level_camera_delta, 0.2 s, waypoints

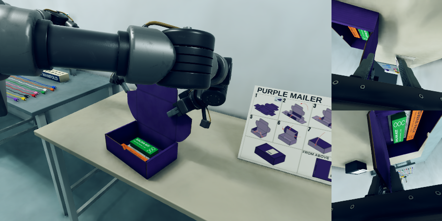R 34 374 724, -57 64 51, -68 -2 -73, 16. L -129 388 947, 55 64 -54, 69 3 73, 57. Base. Camera 567, 1 45 89, 100 -2 0

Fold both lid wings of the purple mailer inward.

R499501501500500500484 L501501497 B500500500
